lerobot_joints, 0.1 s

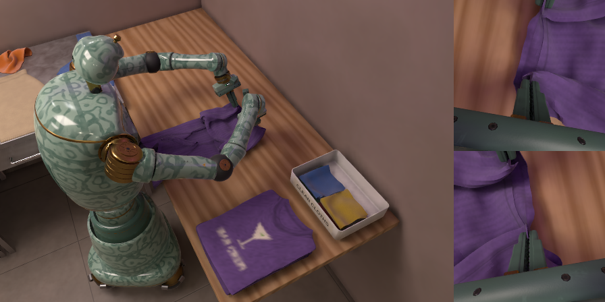R joints 74 19 -56 71 95 -94 -22, 642 -69 872, 20 40 -90, 98 -2 21, 4. L joints 79 21 -65 70 101 -87 -26, 639 67 870, 18 -41 -90, -98 2 -20, 3. Torso joints 256. Base. Camera 64 -1000 1984, 28 58 -77, 88 -48 -3
{"right_j1.pos": 74.4, "right_j2.pos": 18.5, "right_j3.pos": -55.7, "right_j4.pos": 70.8, "right_j5.pos": 95.2, "right_j6.pos": -93.9, "right_j7.pos": -22.1, "right_grip.pos": 3, "left_j1.pos": 79.3, "left_j2.pos": 20.8, "left_j3.pos": -65.5, "left_j4.pos": 70.0, "left_j5.pos": 101.0, "left_j6.pos": -87.1, "left_j7.pos": -25.8, "left_grip.pos": 2, "t1.pos": 255.6, "forward.pos": 0.0, "left.pos": 0.0, "turn_left.pos": 0.0}

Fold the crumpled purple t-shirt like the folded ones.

{"right_j1.pos": 75.5, "right_j2.pos": 20.5, "right_j3.pos": -55.6, "right_j4.pos": 76.2, "right_j5.pos": 95.9, "right_j6.pos": -95.3, "right_j7.pos": -18.4, "right_grip.pos": 0, "left_j1.pos": 80.7, "left_j2.pos": 23.0, "left_j3.pos": -65.2, "left_j4.pos": 75.5, "left_j5.pos": 100.9, "left_j6.pos": -88.0, "left_j7.pos": -22.1, "left_grip.pos": 4, "t1.pos": 255.7, "forward.pos": 0.0, "left.pos": 0.0, "turn_left.pos": 0.0}
